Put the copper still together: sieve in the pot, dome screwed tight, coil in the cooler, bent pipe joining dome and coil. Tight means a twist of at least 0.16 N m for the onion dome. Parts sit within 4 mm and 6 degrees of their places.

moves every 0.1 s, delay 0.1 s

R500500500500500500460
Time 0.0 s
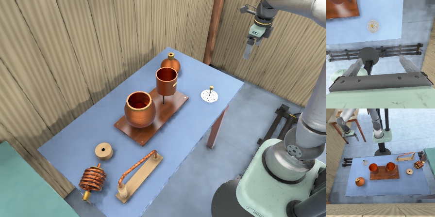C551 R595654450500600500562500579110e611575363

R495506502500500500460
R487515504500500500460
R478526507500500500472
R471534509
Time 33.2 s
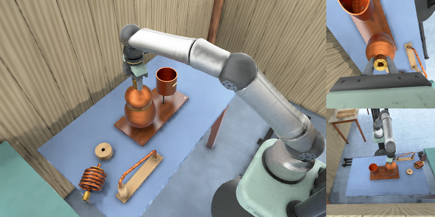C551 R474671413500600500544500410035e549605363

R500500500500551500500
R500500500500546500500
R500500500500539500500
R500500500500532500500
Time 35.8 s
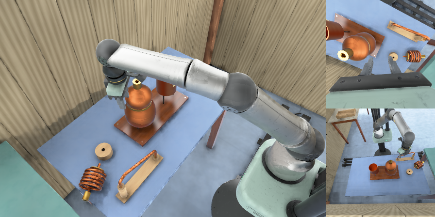C551 R464664383506600507489508401044e545608345

R483520455505475498500
R483520456505474498500
R483521456506473499500
R482523457506473500500
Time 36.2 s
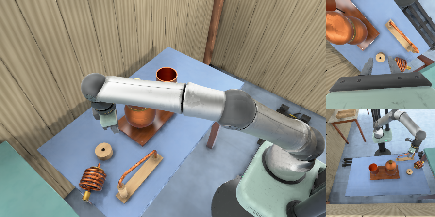C551 R457673363505598517528515405044e542612334

R483524457506474500500
R482524458505474500500e497514474
R481525458505474501500e497515476
R480527460505475502500
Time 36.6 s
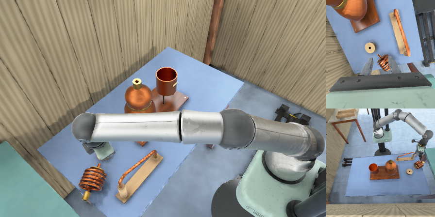C551 R449683344496596526563522426044e541618323

R480530461505477503500
R480531462504478503500
R480534465503480502500
R479537471503482503500
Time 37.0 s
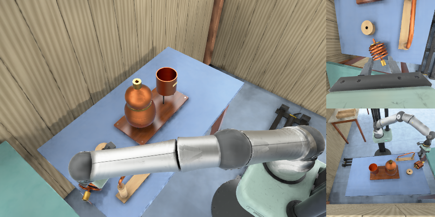C551 R440696326483594530584529455044e539626315

R480539479502485503500
R484536489502488502500
R488528498501492501500
R493519501500496501500
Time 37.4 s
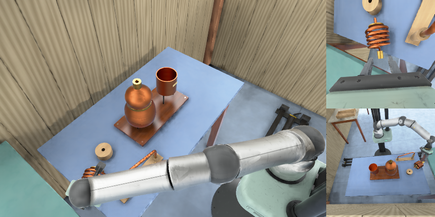C551 R431712317473592529592533477044e534638312

R497509502
hold
hold
hold
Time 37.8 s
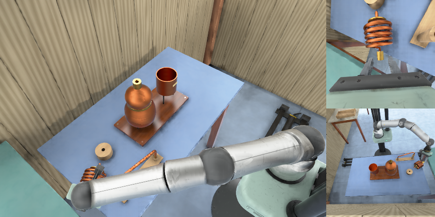C551 R430718317472592528592534481044e533641312

hold
R497506503
R495514505
R494520507
